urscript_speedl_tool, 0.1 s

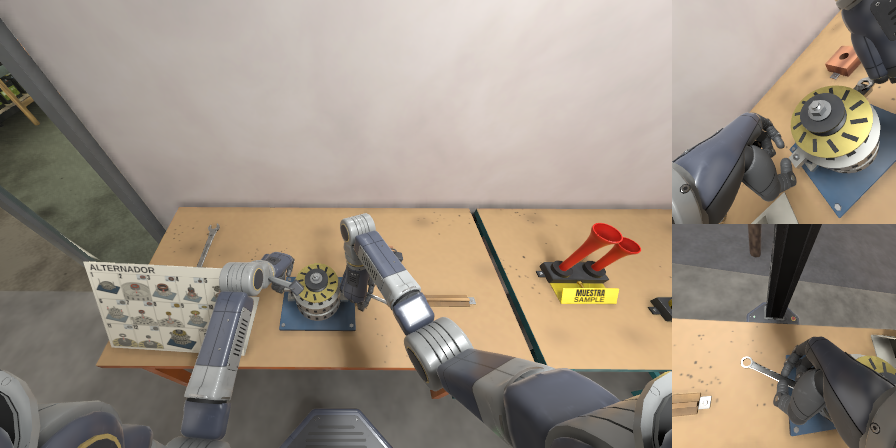R 96 720 334, 39 90 18, -42 35 -84, 1, tips 18 35 107, 19 55 108, 6 45 62, -10 43 56, -22 42 50. L -142 689 365, 0 100 0, -27 0 -96, 8, tips 18 -31 106, 18 -64 108, 6 -44 74, -10 -41 66, -22 -39 60. Base. Head 0 50. Camera 838, 0 77 64, 100 0 0

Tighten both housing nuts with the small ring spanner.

speedl(in_tool([-0.005, 0.003, 0.001, 0.00, 0.00, 0.00]), a=5) # right
rq_move(255) # right
set_thumb([0.000, 0.000, 0.000]) # right
set_index([0.000, 0.000, 0.000]) # right
set_middle([0.000, 0.000, 0.000]) # right
set_ring([0.000, 0.000, 0.000]) # right
set_little([0.000, 0.000, 0.000]) # right
speedl(in_tool([0.000, 0.000, 0.000, 0.00, 0.00, 0.00]), a=5) # left
rq_move(235) # left
set_thumb([0.000, 0.000, 0.000]) # left
set_index([0.000, 0.000, 0.000]) # left
set_middle([0.000, 0.000, 0.000]) # left
set_ring([0.000, 0.000, 0.000]) # left
set_little([0.000, 0.000, 0.000]) # left
set_base([0.000, 0.000, 0.00])
set_head([0.00, 0.00])
